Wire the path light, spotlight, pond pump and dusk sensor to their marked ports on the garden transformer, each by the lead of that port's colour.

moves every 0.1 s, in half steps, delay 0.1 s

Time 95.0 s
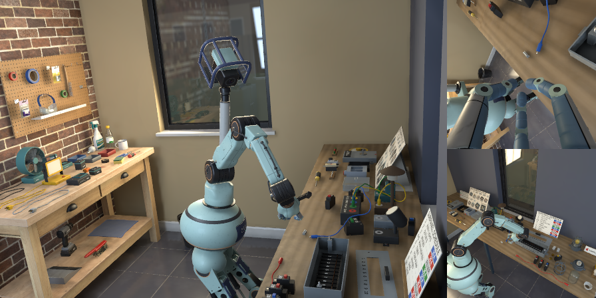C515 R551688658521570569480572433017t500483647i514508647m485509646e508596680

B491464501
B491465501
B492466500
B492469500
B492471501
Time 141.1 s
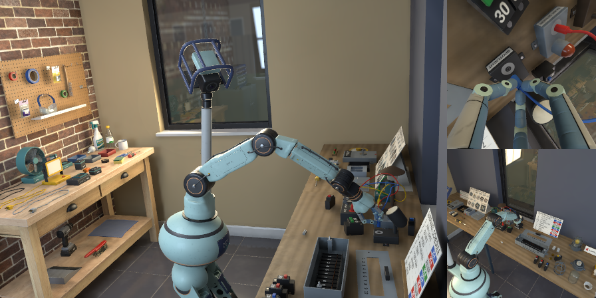C515 R642705666560579513578439511008t500483647i509503643m491503644e532614684

hold
hold
hold
hold
R500502500
R496508503
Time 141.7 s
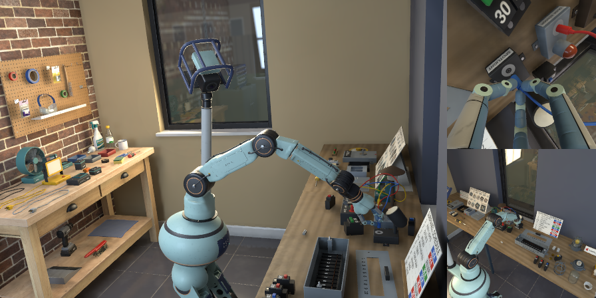C515 R642705666560579513578439511008t500483647i509503643m491503644e533614684

R495512504
R496512503
R500510500
R504508497
R505508498
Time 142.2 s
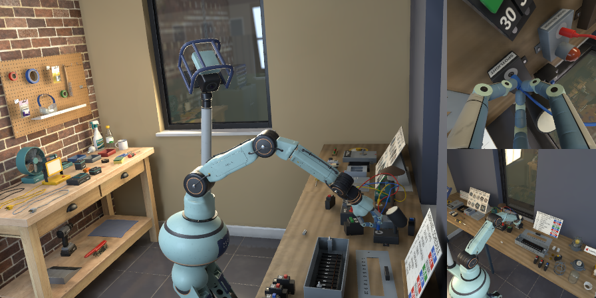C515 R642708667560579513578439511008t500483647i509503643m491503644e533615684

R503510499
R500512500
R497514501498500504500
R497516501498500508500
R497518501499500511500
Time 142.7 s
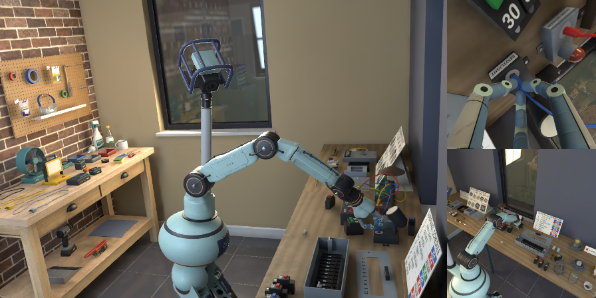C515 R642710667559580512579440512008t500484647i509504643m491504643e534617684

R497522501498500512500
R499524502499500511500i490496495m510496495
R500526500498500508500
R497528501i490494494m509494495
R497532501i489495495m509495495
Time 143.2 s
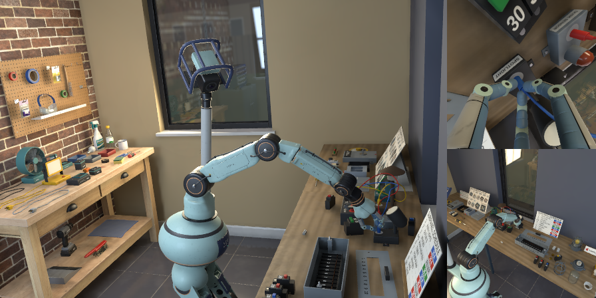C515 R642712666554584511583445513010t500484647i510507644m491507643e535619684

R499532502
R499532502502500505500
hold
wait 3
R502518501
R504508502
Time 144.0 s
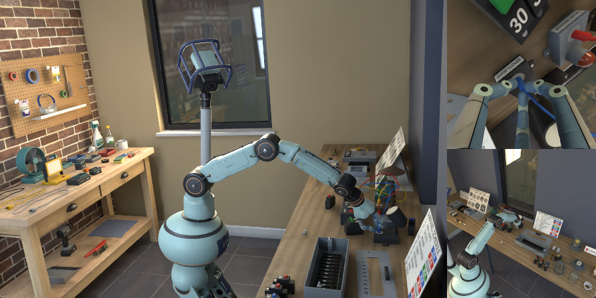C515 R641712666554583511583445513012t500484647i510509644m491509643e535619684

R504500502
R502496501
R502494501
R502494501i490497495
Ri491498496m509497495
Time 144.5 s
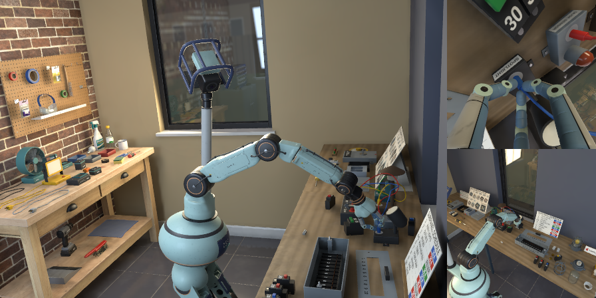C515 R642711667552585511584447513009t500484647i509504644m490504644e535619684

Ri492498497m509497496
hold
Rm508497496
Ri506506502m495505503
Ri507507503m494506504
R498498499i507508503m494507504
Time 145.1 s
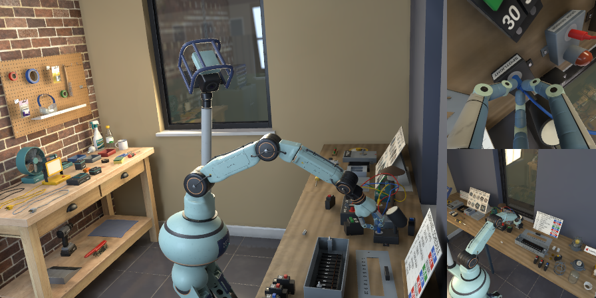C515 R642710667552584511584447513015t500484647i514508646m487507647e535619684

R496498500i503503502m497503502
R494494499i500499500m500500499
R490486497i499498499m501499499
R484474496
R472456496
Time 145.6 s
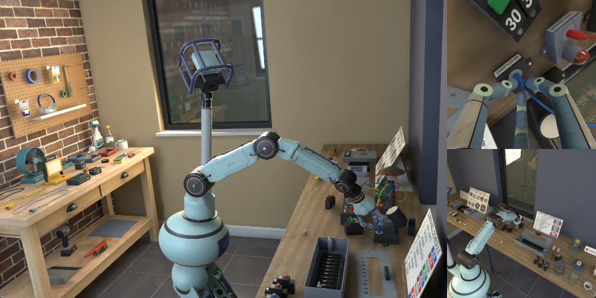C515 R640707666552584511584447513017t500484647i515508647m486509647e533615684

R463440493
R455428491
R453428490
R472454493
hold
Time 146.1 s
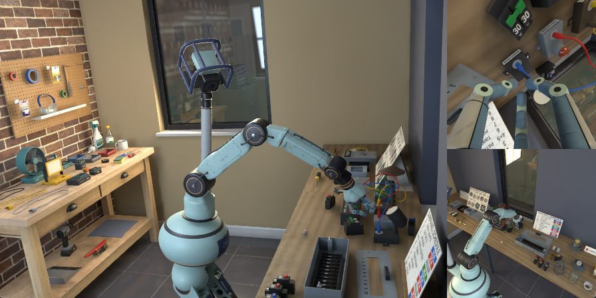C515 R629690664553584511583446513017t500484647i514508646m486508647e523600685

R500502500
hold
R500496500t500494500i505503500m495503500
R498478499t500485500i513508500m487507500
R495454502499500497500
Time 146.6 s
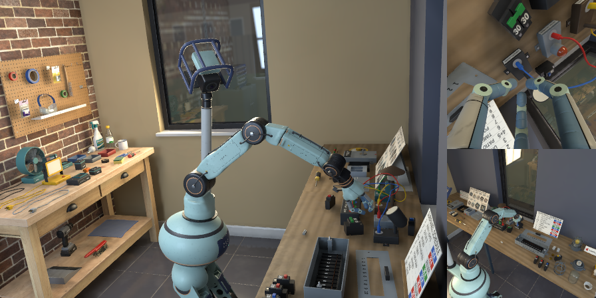C515 R629689664552584511584447513026t500478647i518510646m482511647e522600686

R480436507497500496500
R461430513499500497500
R445432517
R434442521501500503500
R427450524
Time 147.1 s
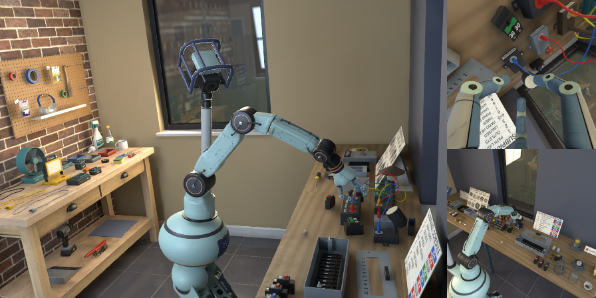C515 R618671668554584511583445513047t500469647i527516646m473515647e509586691

R427460524501500503500
R437468520501500503500
R453476515
R475488509501500503500
R492496502
